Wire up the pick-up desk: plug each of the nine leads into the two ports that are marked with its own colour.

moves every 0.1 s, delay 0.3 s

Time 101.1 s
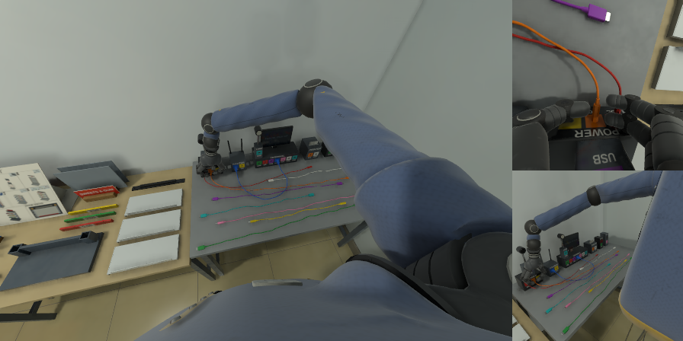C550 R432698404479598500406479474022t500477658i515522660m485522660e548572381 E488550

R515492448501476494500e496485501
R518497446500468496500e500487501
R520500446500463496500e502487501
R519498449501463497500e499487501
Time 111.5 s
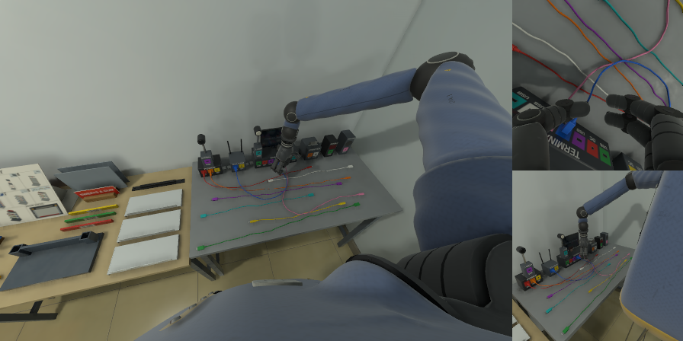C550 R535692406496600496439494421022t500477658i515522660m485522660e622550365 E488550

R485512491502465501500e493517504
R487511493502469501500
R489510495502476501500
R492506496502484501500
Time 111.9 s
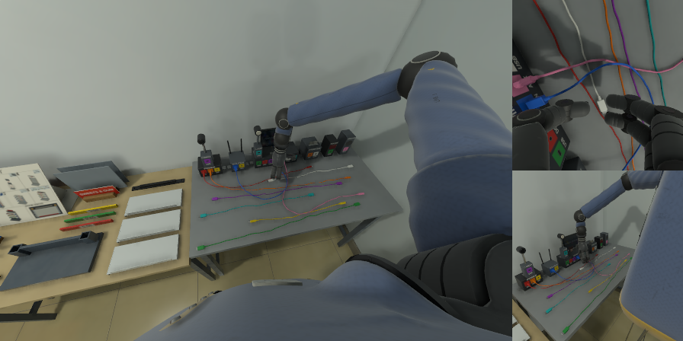C550 R528697402497600498486498401022t500477658i515522660m485522660e615551369 E488550

R495502498
R498499498500498500500
hold
hold
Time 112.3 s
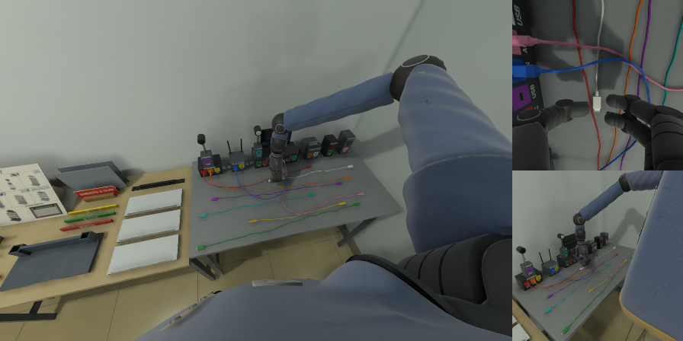C550 R524701401497600500517500401022t500477658i515522660m485522660e611553370 E488550

R497507499501498499500
R495516499501496498500
R495520499501497497500
R496518500501498498500e491518503
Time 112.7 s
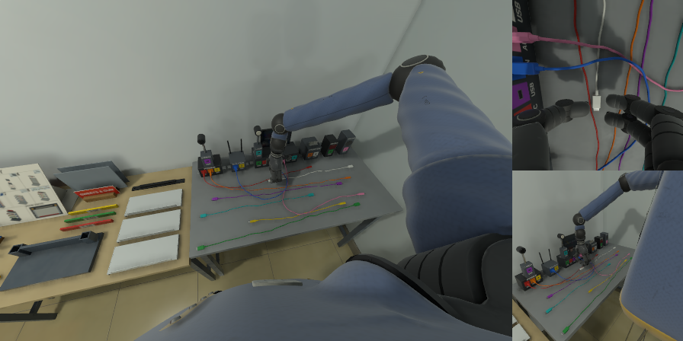C550 R523701401497600499517500401022t500477658i515522660m485522660e611553371 E488550

R498512499e498518500
R500507498t500503500i500496500m500496500e502519498
R499501499500500500500t500504500i500495500m500495500e503511498
Rt500504500i500495500m500495500
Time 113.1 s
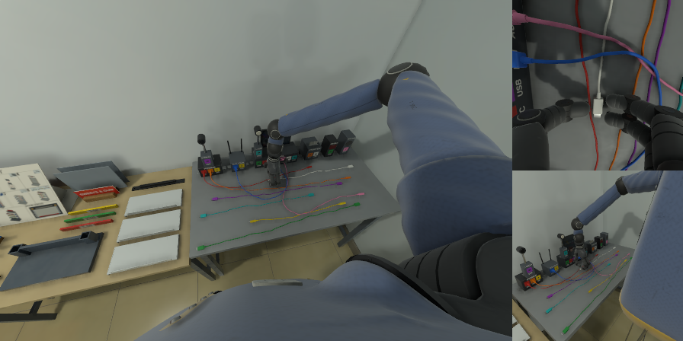C550 R522709401500600500522500402022t500477658i515522660m485522660e606558373 E488550

Rt500504500i500495500m500495500
Rt500503500i500495500m500495500
Rt500503500i500495500m500495500
R500499499t500499500i500499500m500499500
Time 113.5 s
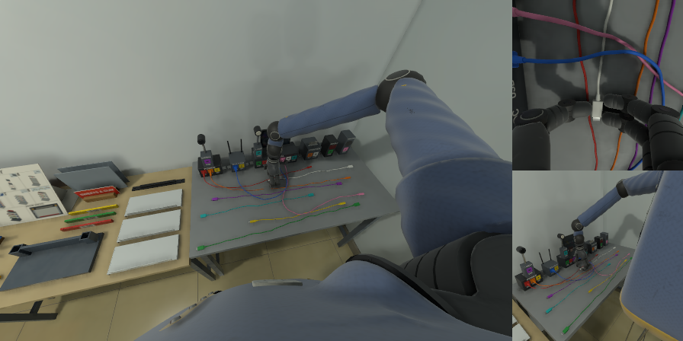C550 R522711401500600500522500402014t500481658i515517660m485517660e606563372 E488550

Rt500501498i500498498m500499498
Rt500504497i500497497m500497498
Rt500503498i500499498m500499499
R500498499500502500500t500504499i500497499m500498500
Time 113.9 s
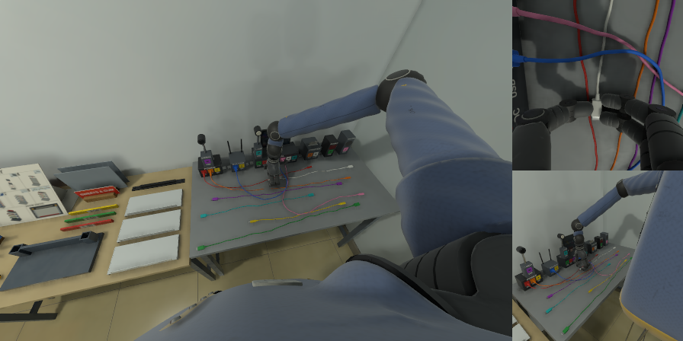C550 R522710401500600500522500402010t500482659i515514661m485514660e607563372 E488550

R503497495500511500500
R506497492500520500500t500504498i500496499m500497499
R507498491500519499500t500505497i500495498m500495498
R506500492500512499500t500504498i500496498m500496498
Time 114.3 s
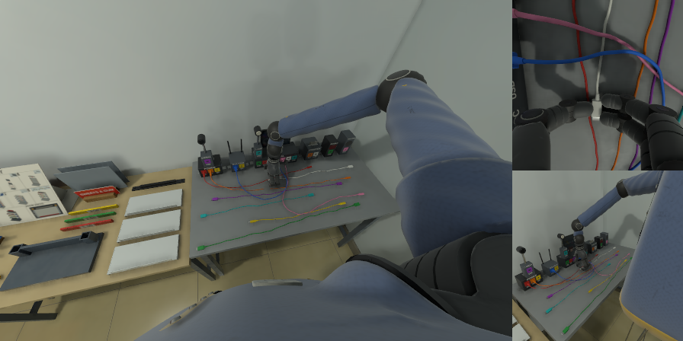C550 R522710401500600500519500402010t500482658i515514660m485514660e607563372 E488550

R503501495501506500500t500501499i500499499m500499499
Rt500499500i500501500m500501500
R499500499500500500500t500498500i500503500m500503500
R499499499t500496500i500504500m500504500
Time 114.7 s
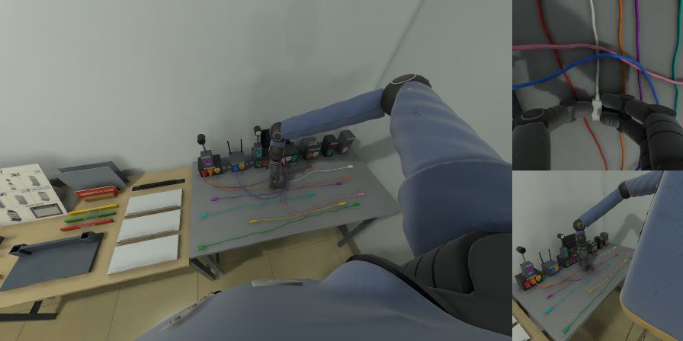C550 R525710398500600500496500400010t500482659i515514660m485514660e611565370 E488550

Rt500495500i500505500m500505500
Ri500505500m500505500
hold
hold
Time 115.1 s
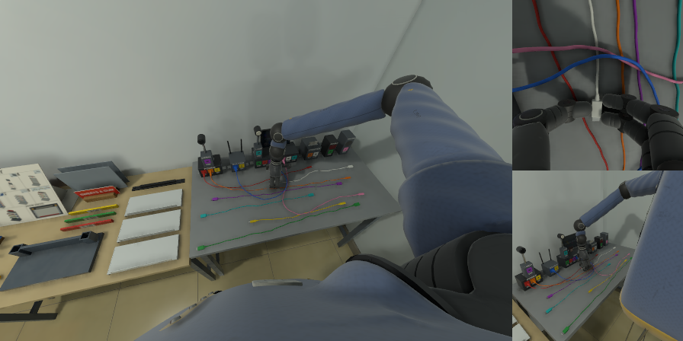C550 R525711398500600500496500400015t500479659i515517660m485517660e611566370 E488550

Rt500501500
hold
R501495499
R503492499
R504490499
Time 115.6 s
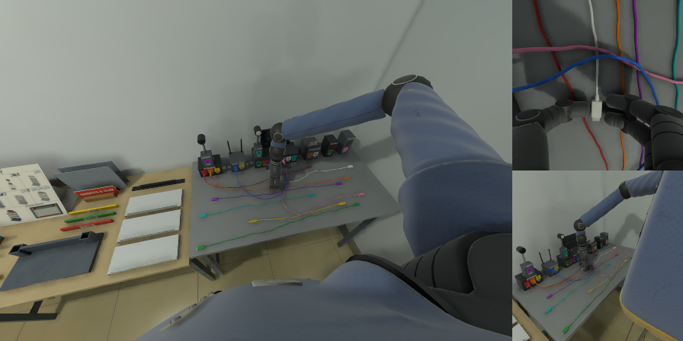C550 R525711398500600500496500400022t500477658i515521660m485521660e612566370 E488550

R504490498
hold
hold
hold
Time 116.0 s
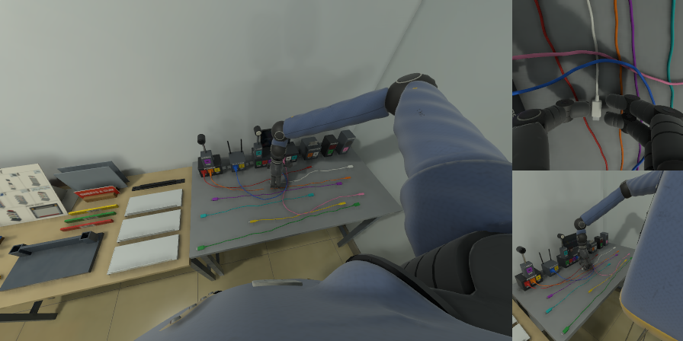C550 R526708398500600500496500400021t500478658i515521660m485521660e613564369 E488550

hold
R500498499
hold
hold
R500497499
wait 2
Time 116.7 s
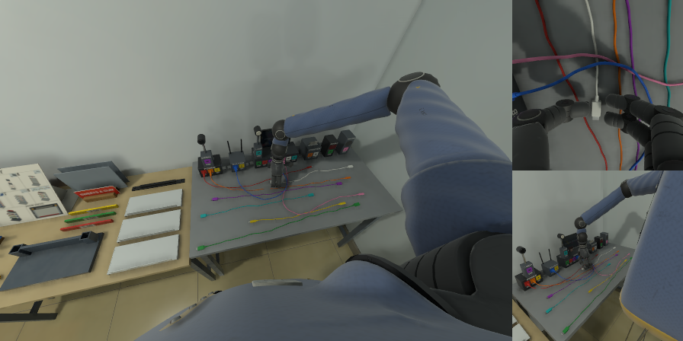C550 R527707398500600500496500400021t500478658i515521660m485521660e614563369 E488550

hold
R500505500501499502500
R500511501503498503500t500504500i500495500m500496500
R501513500t500505500m500495500
R499509499i500495500m500495500
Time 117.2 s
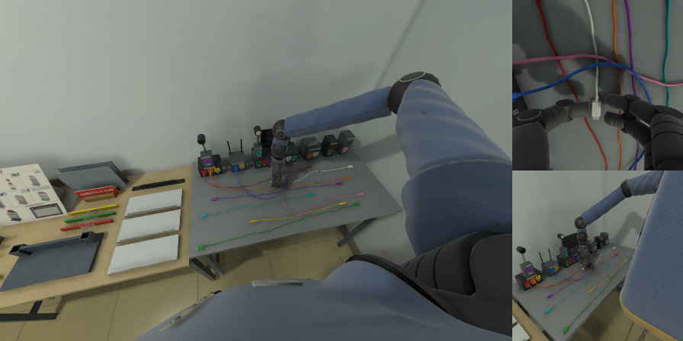C550 R527707398500600500496500400021t500478658i515521660m485521660e614563369 E488550

R499504499t500503500i500495500m500495500
Rt500498500i500495500m500500501
Ri500495500
Ri500495500m500501500
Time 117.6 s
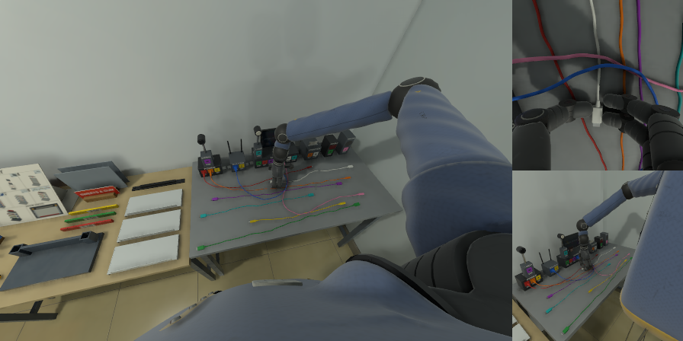C550 R527711398497600502498502400013t500482658i515517660m485517660e616566368 E488550

Ri500495500
Ri500498500m500499499
Rt500508497i500496497m500493497
Rt500516491i500490493m500486493
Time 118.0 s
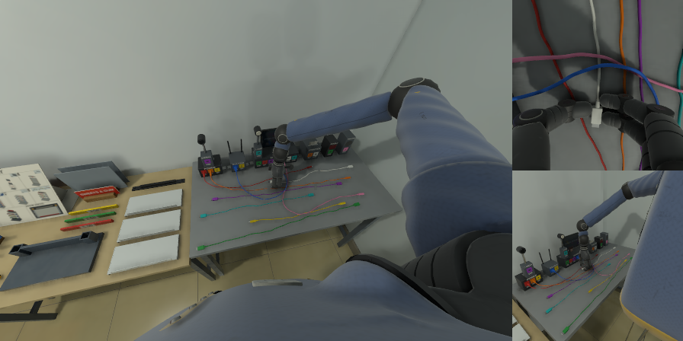C550 R527712398497600503498503400012t500480658i515511660m485517661e616567368 E488550

Rt500521487i500485490m500482490
Rt500520488m500483491
Ri500485491
Rt500520488
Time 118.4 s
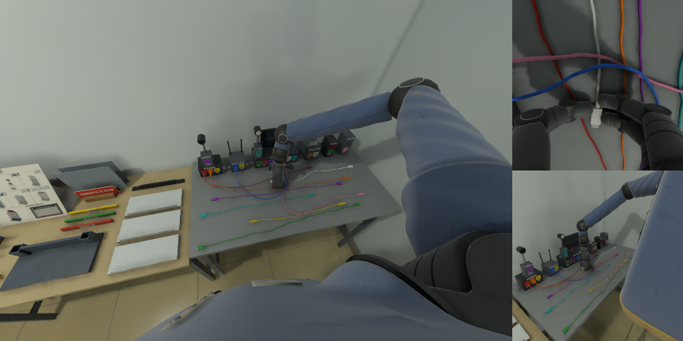C550 R527712398497600503498503400007t500482658i515509659m485515659e616567368 E488550

Ri500484490m500482490
R499499499t500520487
R499497499
R499494499
R496488500
R490480500
R490473501499508500500
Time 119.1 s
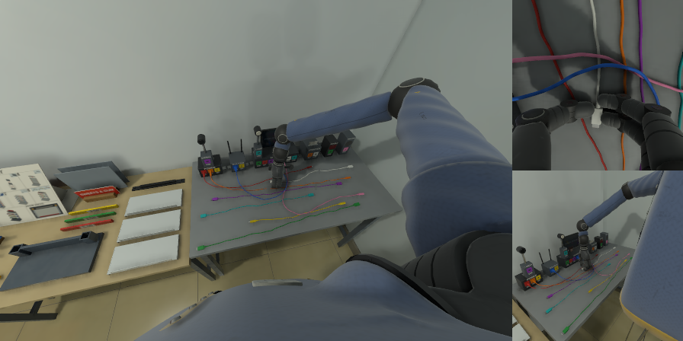C550 R527712398497600503498503400006t500484658i515509660m485516660e616567367 E488550

R497469502498521500500
R509470506498530501500e515491493
R519472509497534501500e520492490
R527479512497535501500e524496487
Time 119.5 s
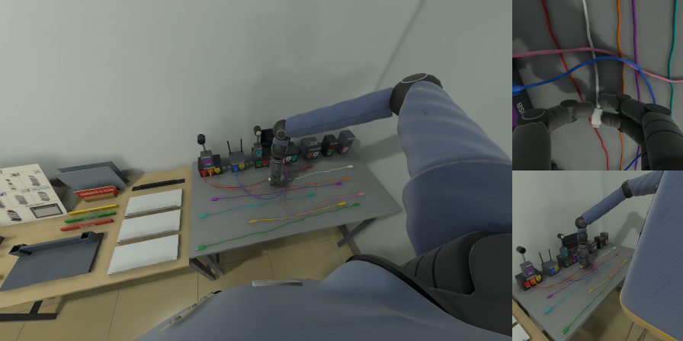C550 R524705399497600502494502400006t500484658i515509660m485516660e616563368 E488550

R529488513497534501500e524502486
R532494514497533501500e526504484
R534496515498534502500e525505484
R534498517498533502500
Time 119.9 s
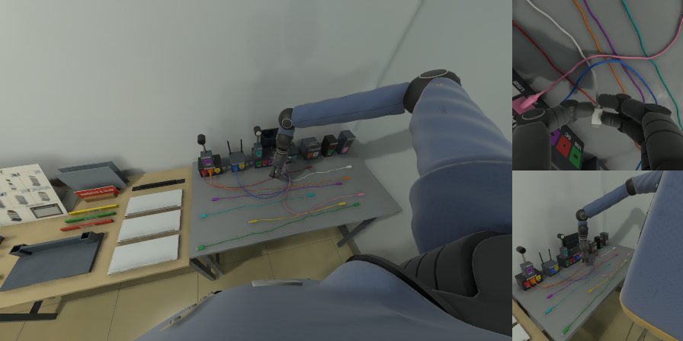C550 R531694402496600500450498414006t500484658i515509660m485516660e624560364 E488550

R532500518499534502500
R525503520499528502500
R518507522500519501500
R509509523500510501500
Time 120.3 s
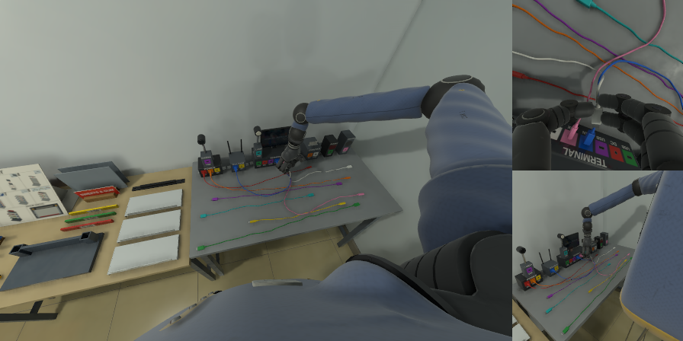C550 R545693409493600499415493448006t500484658i515509660m485516660e634562357 E488550

R503511522500505500500
R499509518e487505509
R498506513
R498502506
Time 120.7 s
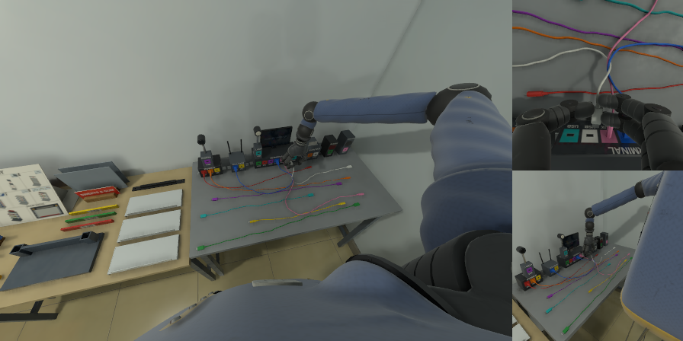C550 R553696419490600500404490476006t500484658i515509660m485516660e637565355 E488550

R499500501
R499499499
hold
hold
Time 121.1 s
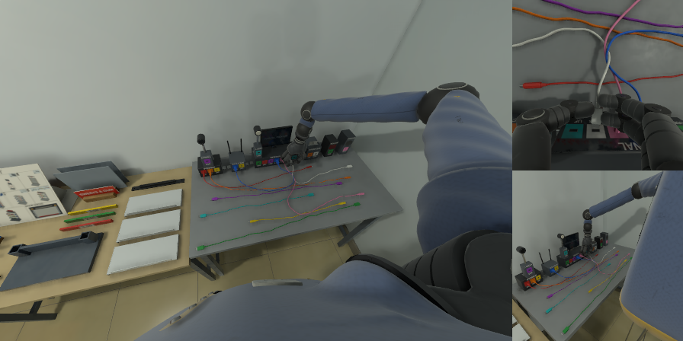C550 R553699424490600500403490477006t500484658i515509660m485516660e633565357 E488550

hold
hold
hold
R499499499
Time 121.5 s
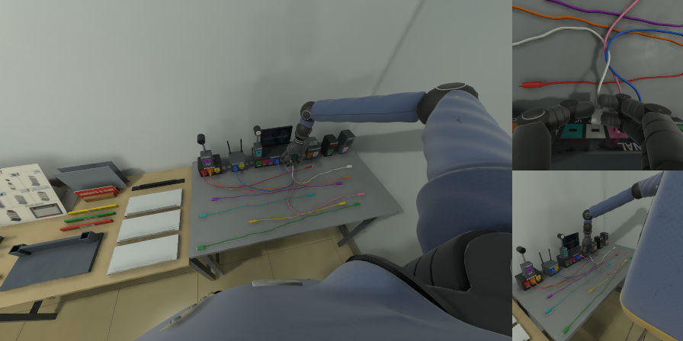C550 R553699425490600500403491477006t500484658i515509660m485516660e633566357 E488550

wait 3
R498499502
R497500505
R497501506
R498500506
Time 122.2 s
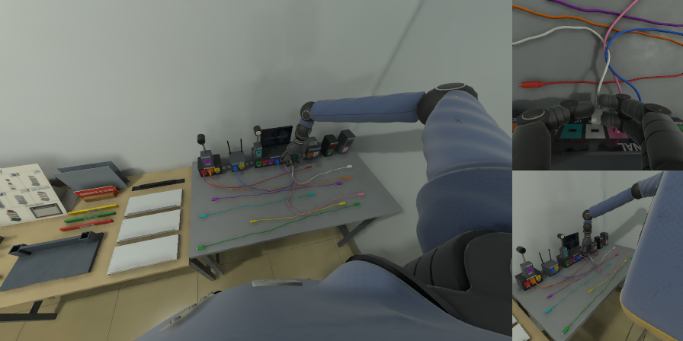C550 R553699425490600500403491477006t500484658i515509660m485516660e633566357 E488550

R498499505
R498499505
hold
hold
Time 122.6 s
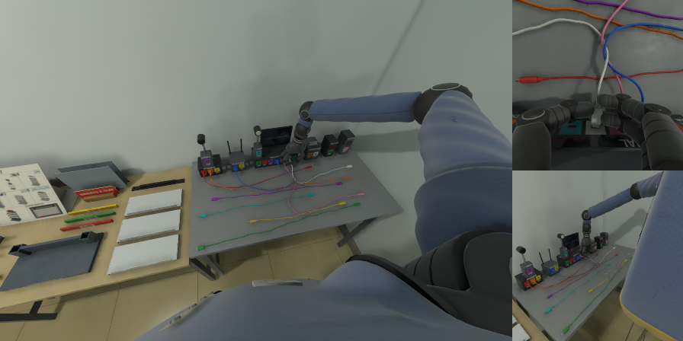C550 R552700427490600500403490477006t500484658i515509660m485516660e631566359 E488550

R498499506
R497500508
R497500510
R496499512
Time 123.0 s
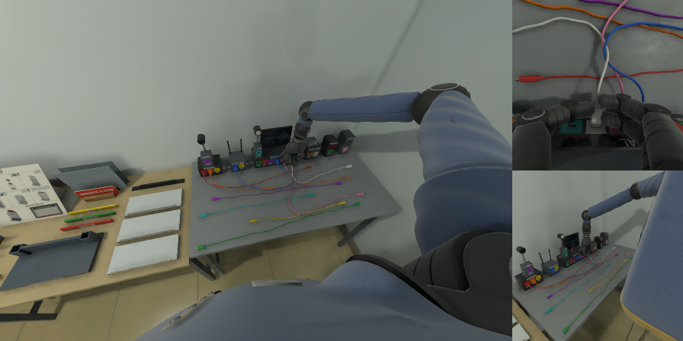C550 R552700428490600500403490477006t500484658i515509660m485516660e630567360 E488550

R496499513
hold
hold
R496499514
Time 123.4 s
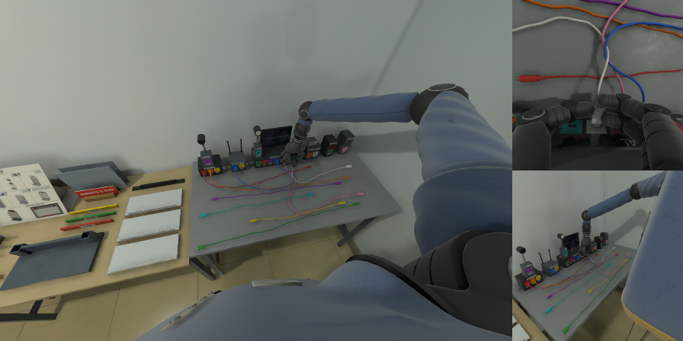C550 R552700430490600500403490476006t500484658i515509660m485516660e630567361 E488550

R496498515
hold
hold
R497498504i500483489m500481490
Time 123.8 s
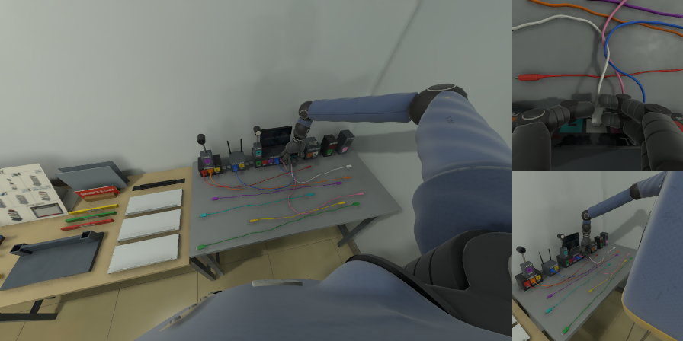C550 R552700431490599500403490476006t500484658i515509660m485516660e629568361 E488550

R498498500t500514491i500489492m500487493
Rt500503497i500502497m500497497
R498498500t500494501i500511500m500505500
R498498500t500493501i500513500m500506500
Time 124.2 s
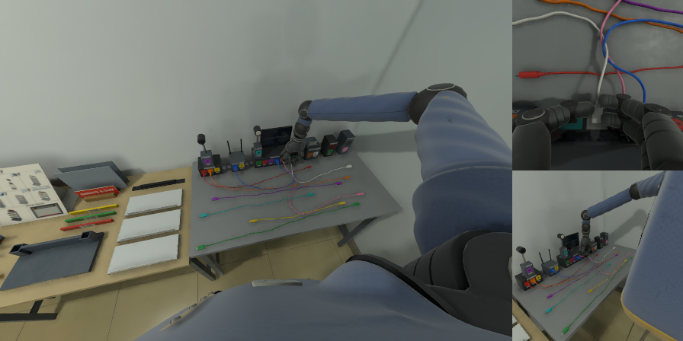C550 R552700430490600500403491477006t500484658i515509660m485516660e629567361 E488550

Rt500493502m500506501
Ri500505500m500505501
Rt500499500i500501500m500505502
R499498498
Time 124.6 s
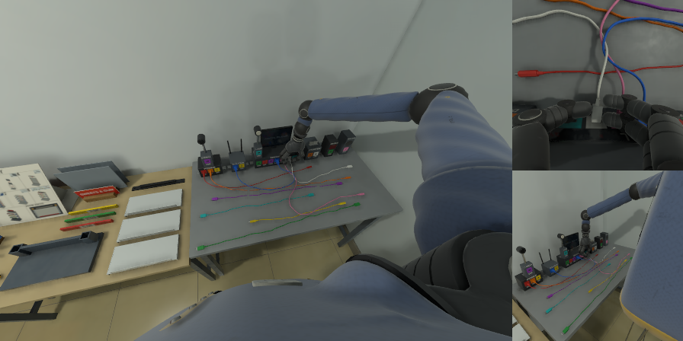C550 R552700430490600500403491477018t500479658i515519660m485519659e629567359 E488550

R499495498
R500490495500500499500t500501500
R502482485500500498500m500500501e506490497
R503478473500499497500m500498500e512487493
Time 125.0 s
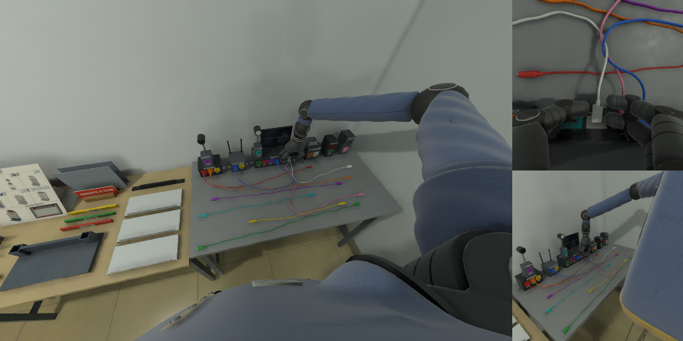C550 R552700430490600500403490477023t500476659i515522660m485522660e630567359 E488550

R498479459501495497500m500498499e516489490
R491484450501490497500m500498499e514492491
R477490445501482498500
R467496444500475498500
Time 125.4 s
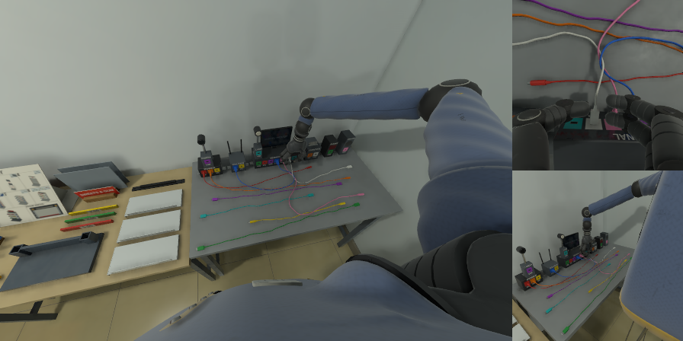C550 R553694422493600501403493476023t500477659i515522660m485523661e633563357 E488550

R460499445499471499500
R459499445499470499500e483499512
R459500444500470499500
R460499445500471500500
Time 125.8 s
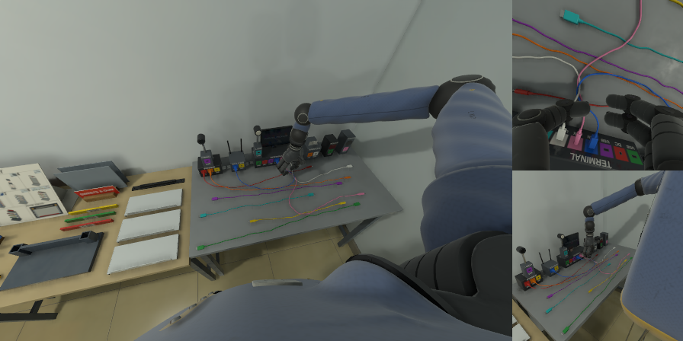C550 R543690400496600501414497450022t500477659i515522660m485522660e636560356 E488550

R460500444500471500500
R461499445500471500500e469503517
R460500444500470500500
R459500445500470500500
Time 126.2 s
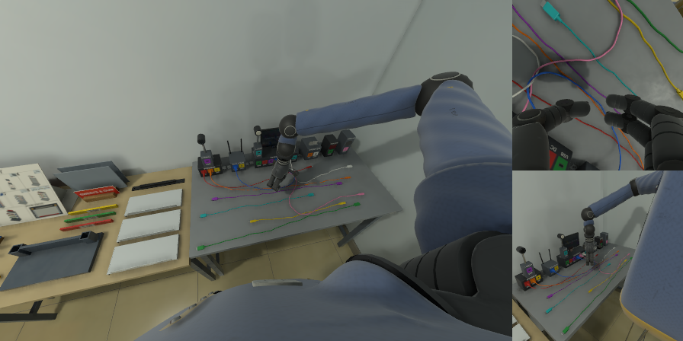C550 R527690378497600500442498418022t500477659i515522660m485522660e628561361 E488550

R461506445500471500500
R464511450500472500500e456515517
R471517458500475500500e461518513
R476519467500479501500e469519508
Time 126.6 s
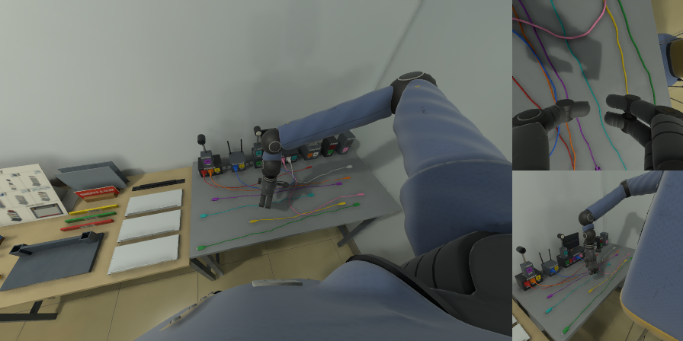C550 R510691355497600500482500402022t500477659i515522660m485522660e612563370 E488550

R485517477500486501500
R491511487500491500500
R496504494
R498501497
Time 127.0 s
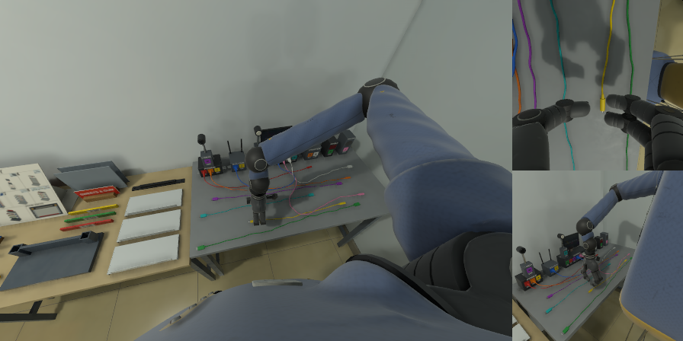C550 R499699339497600500516500401022t500477659i515522660m485522660e595570376 E488550

hold
R499499499
R499500499500500501500
R499510499502501502500
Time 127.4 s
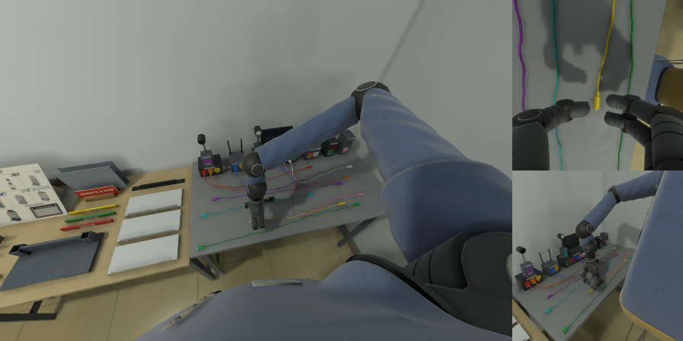C550 R497701337497600500521500402022t500477659i515522660m485522660e590573377 E488550

R500520498503501503500
R500524498503501503500
R500522498t500504500i500496500m500496500
R500515499501500502500t500505500i500495500m500495500
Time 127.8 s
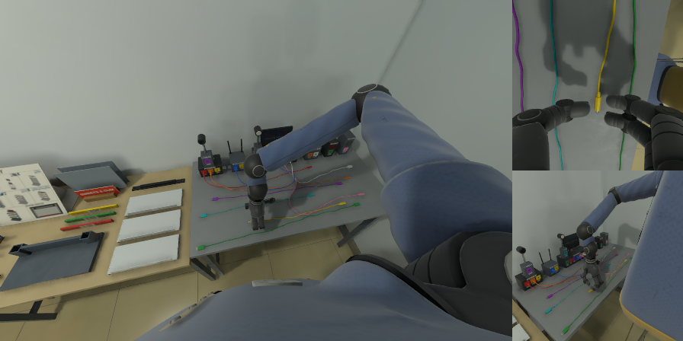C550 R497704337495600501520502402022t500477659i515522660m485522660e592574376 E488550

R499508499m500495500
R499503499t500504500i500496501m500495500
Rt500503500m500495500
Rt500503500i500497502m500495500
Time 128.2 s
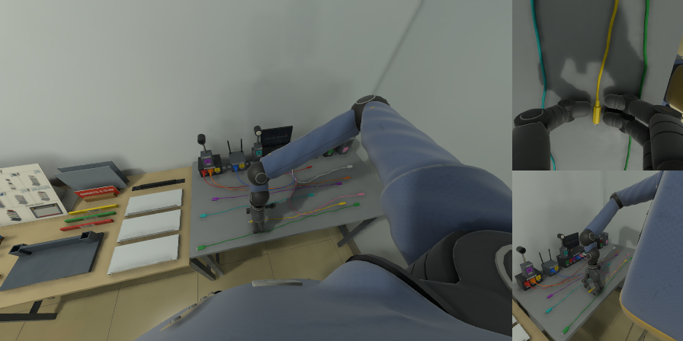C550 R497712337492600503519504402015t500481659i515518659m485518660e594582374 E488550

Rt500503500i500497502m500495500
Rt500498500i500497502m500501500
Ri500497502m500501500
Rt500503498i500499500m500497498
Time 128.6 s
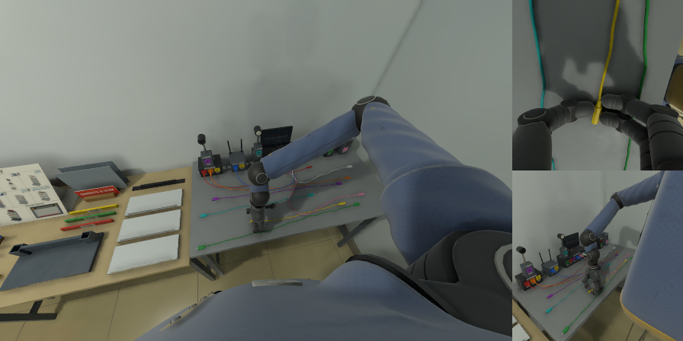C550 R497712337492600503519504402007t500484659i515515658m485513660e595583374 E488550

Rt500512494i500494497m500490495
Rt500519489i500489494m500484492
R500498500t500519488i500487494m500483491
R499493500500501500500
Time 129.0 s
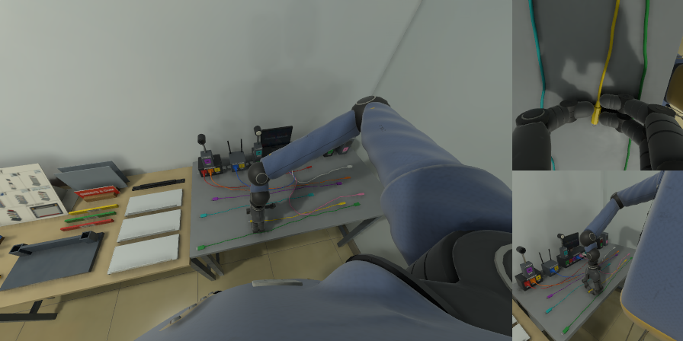C550 R497712337492600503519504402006t500484658i515512658m485513660e595583374 E488550

R497481502499505500500t500518488i500486493m500483491e501486502
R494470504499510500500t500519488e498479504
R488462510498516500500t500519487m500482490e497475505
R482462516496522499500e493476506
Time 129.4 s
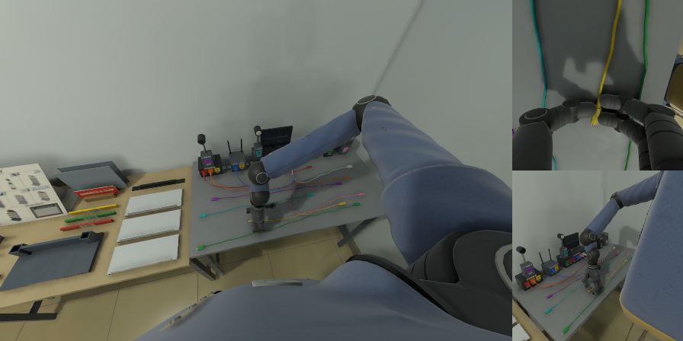C550 R497711337492600503518504402002t500487658i515512658m485511659e595582374 E488550

R472469527495527500500e489480506
R464482535494530501500e486490505
R457491542494531501500
R454495545495531502500
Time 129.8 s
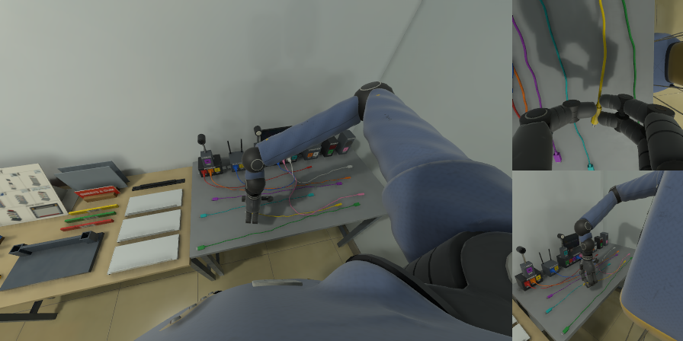C550 R492696343493600501492500400002t500487658i515512658m485511660e593573376 E488550

R454497545496531503500
R454498545497531504500
R453498545497531504500e479512502
R455499543498530504500e477510502
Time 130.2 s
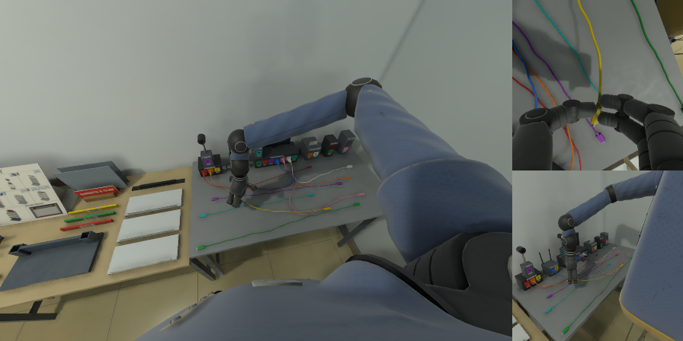C550 R475693360490599496450491414002t500487658i515512658m485511660e584571378 E488550

R455500546499531505500e477512501
R458503545499529505500e478516500
R469506539500520504500e482516499
R479509532501511503500e485513499
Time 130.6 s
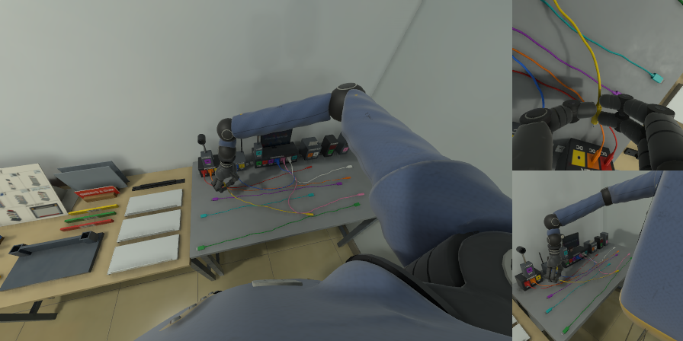C550 R455692379483598497418484444002t500487658i515512658m485511660e574575380 E488550

R489512526e489509499
R493512520
R495509514
R497505509
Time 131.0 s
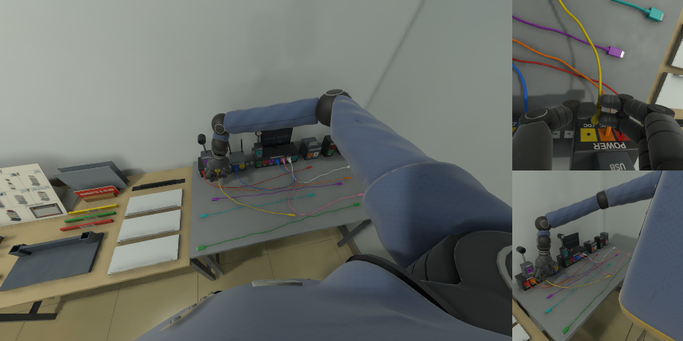C550 R444696395478598500408479467002t500487658i515512658m485511660e566580380 E488550

R499502504
hold
hold
hold
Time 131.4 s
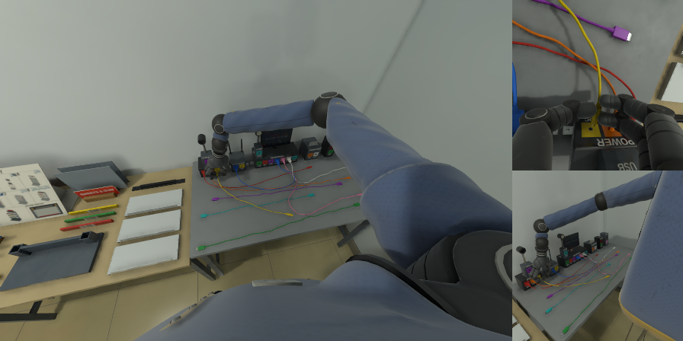C550 R442699401478597501408479467002t500487658i515512658m485511660e562582379 E488550

R499500502499500499500
R499501505498499499500
R499501506
R499501505
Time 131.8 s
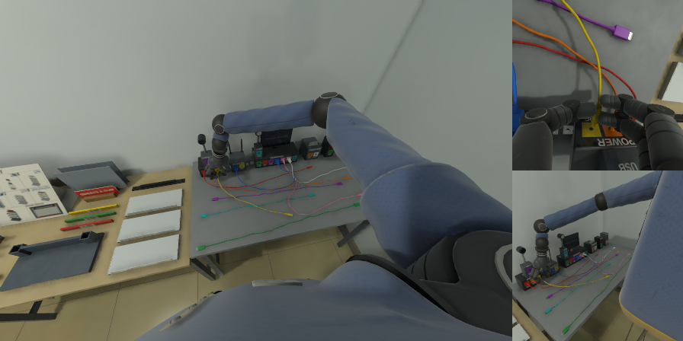C550 R442699401478597501408479467002t500487658i515512658m485511660e562582379 E488550

R498500505
R498499505
R498498506
R498498507
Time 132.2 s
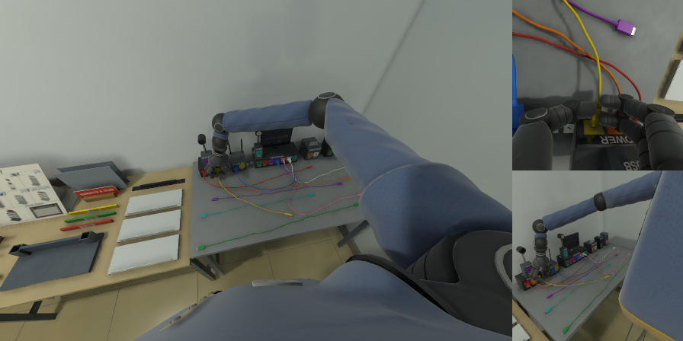C550 R442701404478598499408479466002t500487658i515512658m485511660e561583379 E488550

R498498508
R498498508
R498498506
hold
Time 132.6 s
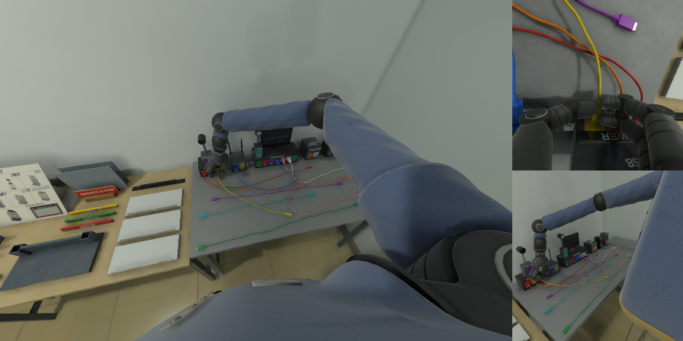C550 R442701406478598499408479466002t500487658i515512658m485511660e559583380 E488550

hold
R499497503t500517488i500487493m500484491
R499497500t500507495i500496498m500494496
Rt500495500i500506501m500506499
R500498500t500490502i500510502m500510500
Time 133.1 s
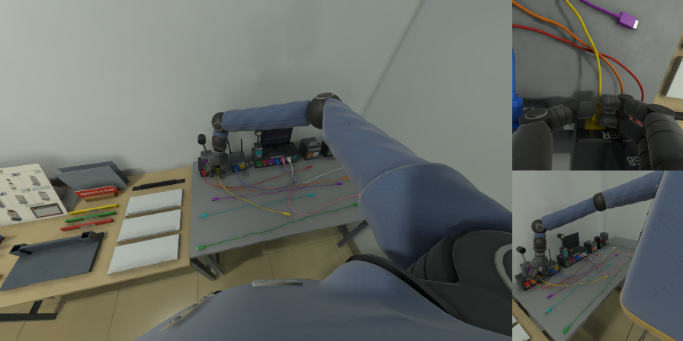C550 R441701407478598499408479466002t500487658i515512658m485511660e559583380 E488550

Rt500489502i500511502m500511500
Rt500492501i500507501m500508501
R499498498t500498499i500502500m500503500
hold
